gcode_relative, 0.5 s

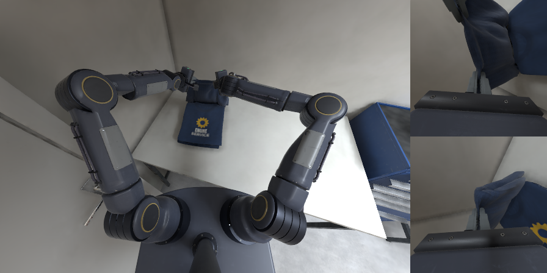R 701 -73 1120, 85 13 -51, -47 -23 -85, 5. L 721 64 1118, 77 -37 -51, -37 40 -84, 6. Base. Head 0 57. Camera 44 0 1588, 54 0 -84, 0 -100 0

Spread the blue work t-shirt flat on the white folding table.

T1 G91 G1 X-6.1 Y3.7 Z-5.4 A4.4 B1.0 C-10.3 S2.3
T2 G91 G1 X-8.2 Y6.7 Z-2.9 A-4.8 B2.6 C11.5 S7.1
